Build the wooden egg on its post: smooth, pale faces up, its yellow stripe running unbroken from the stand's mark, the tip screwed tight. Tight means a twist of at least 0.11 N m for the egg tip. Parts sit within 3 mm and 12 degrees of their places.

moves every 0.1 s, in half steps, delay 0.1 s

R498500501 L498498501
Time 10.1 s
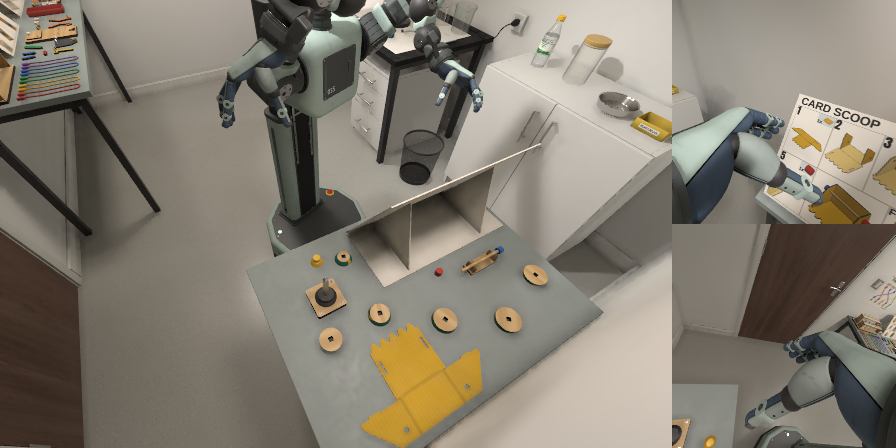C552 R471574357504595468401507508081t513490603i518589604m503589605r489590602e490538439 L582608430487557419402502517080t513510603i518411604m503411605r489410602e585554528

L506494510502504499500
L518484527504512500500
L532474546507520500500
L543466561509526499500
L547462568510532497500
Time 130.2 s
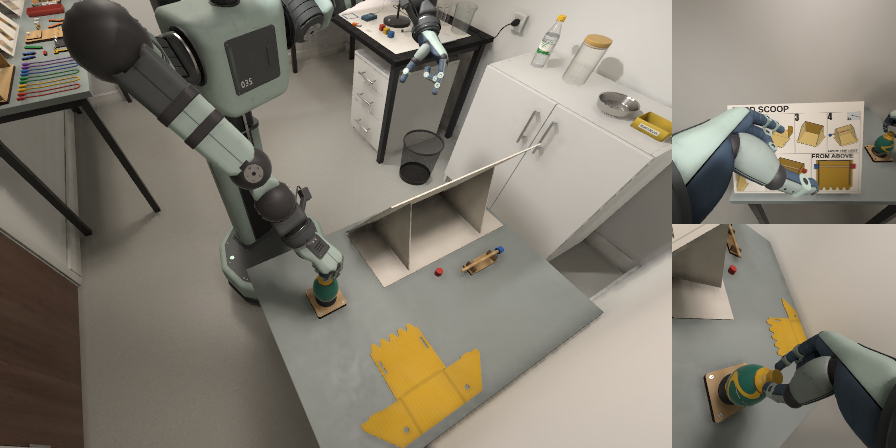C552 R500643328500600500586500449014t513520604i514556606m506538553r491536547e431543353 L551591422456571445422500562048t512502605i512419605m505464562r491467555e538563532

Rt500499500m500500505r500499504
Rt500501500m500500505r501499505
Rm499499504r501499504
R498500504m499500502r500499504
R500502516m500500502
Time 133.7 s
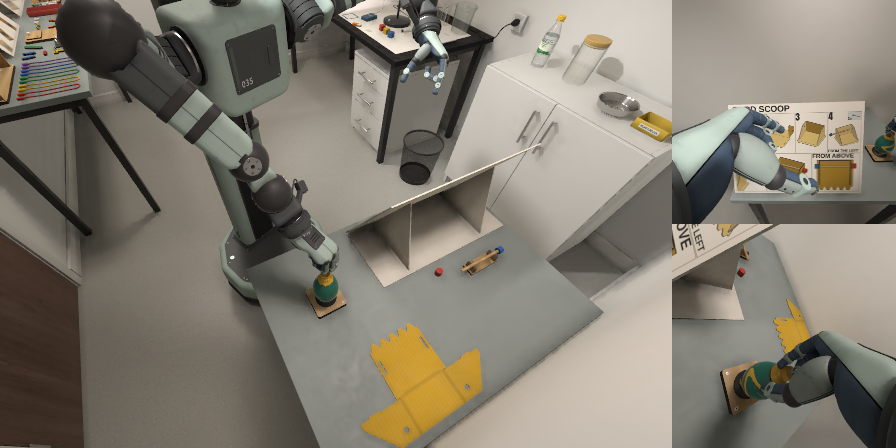C552 R497644333500600501586500450014t514521605i513558606m505537562r491534556e429542352 L551591422456571445422500562048t512502605i512419605m505464562r491467555e538563532

R471500463i499500500
R503502447i498499500
R540502434i497498499
R538504466i497496499
R525500515i499499499
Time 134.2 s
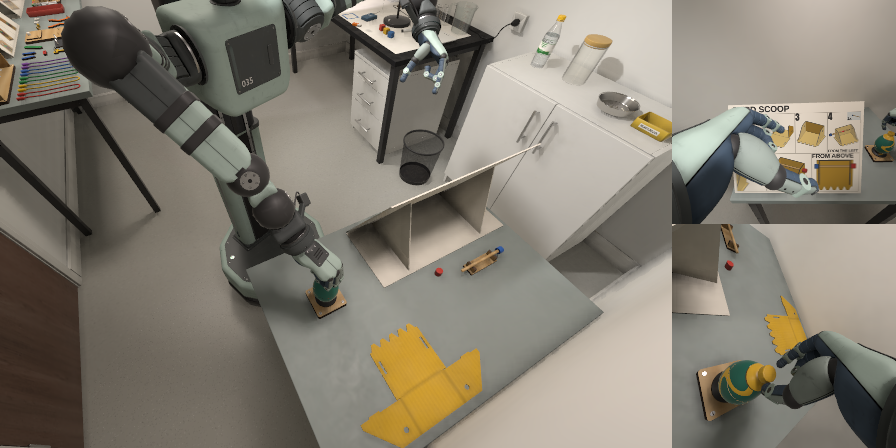C552 R501645323499600501586501449016t512519605i513558605m505537562r491534556e432546351 L551591421456571445422500563048t512502605i512419605m505464562r491467555e538563532

R525496539
R531496540t504502500
R509496539t510505500
R482496529t512511500
R466500501t504506500
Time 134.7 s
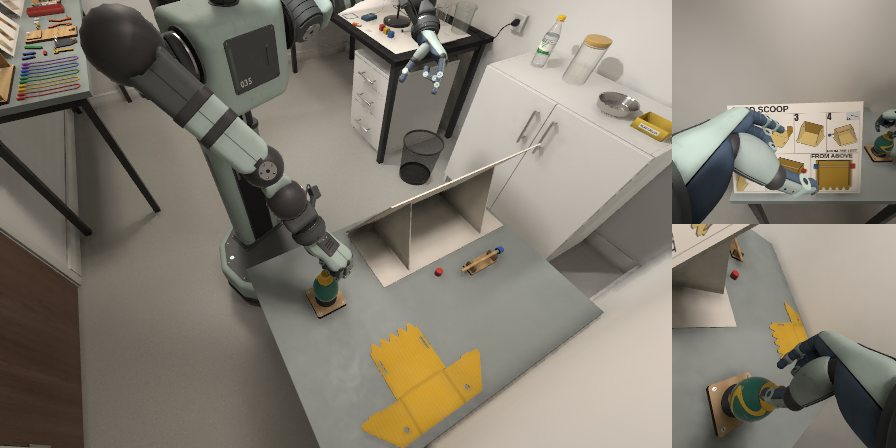C552 R503644332499600500586501449015t514520605i513558605m505537562r491534556e434544353 L552591422456571445422500562048t512502605i512419605m505464562r491467555e538563532

R471500482t499501500
R482500481
hold
R498498501t499499500
hold
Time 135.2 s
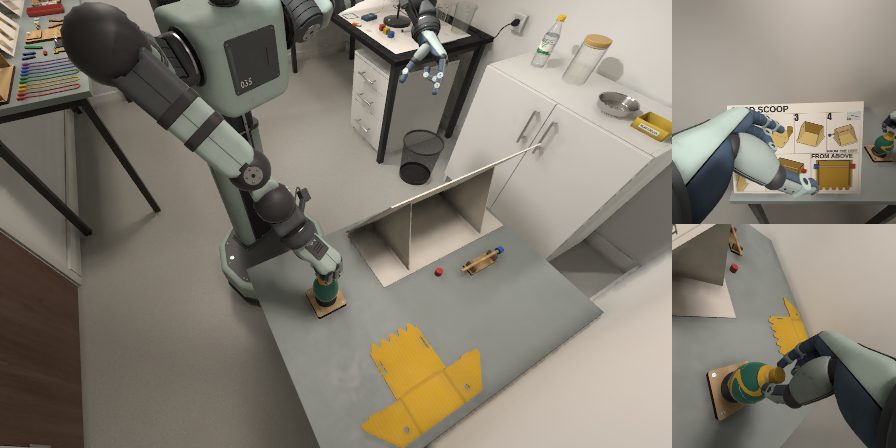C552 R499645329500600500586500449014t513521605i513558605m505537562r491534556e431544352 L551591422456571445422500562048t512502605i512419605m505464562r491467555e538563532

R500498504
R502498515
R502498527
R489498529
R475498524
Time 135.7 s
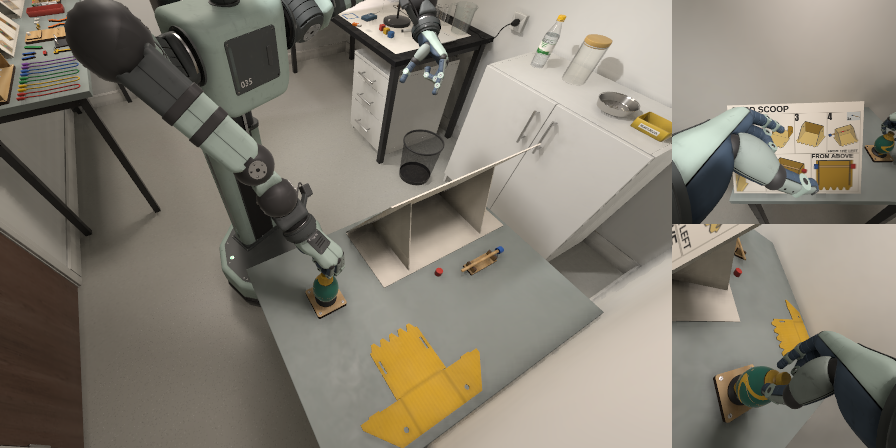C552 R499644333500600500586500449015t513520605i513558605m505537562r491534556e432542353 L551591422456571445422500562048t512502605i512419605m505464562r491467555e538563532

R476498498
R483500475
R478500467
R470502462498502501500i499502501
R502502445
